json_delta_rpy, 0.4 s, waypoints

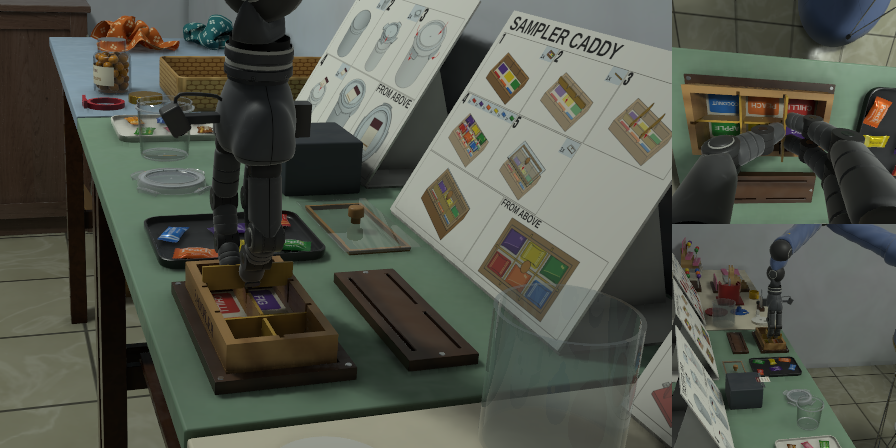R 676 -179 61, -2 6 -100, -32 94 6, 0, tips 0 -10 176, 15 10 177, -15 9 178. Camera 735 -1021 390, 2 95 -32, 100 0 6

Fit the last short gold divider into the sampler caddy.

{"arm": {"position": {"x": 0.7, "y": -2.9, "z": -2.8}, "rotation": {"roll": 0.6, "pitch": 0.2, "yaw": -0.5}, "thumb": {"thumb_x": 0.0, "thumb_y": 19.1, "thumb_z": -10.0}, "index": {"index_x": 0.0, "index_y": -15.5, "index_z": -7.3}, "middle": {"middle_x": 0.0, "middle_y": -17.0, "middle_z": -8.0}}}
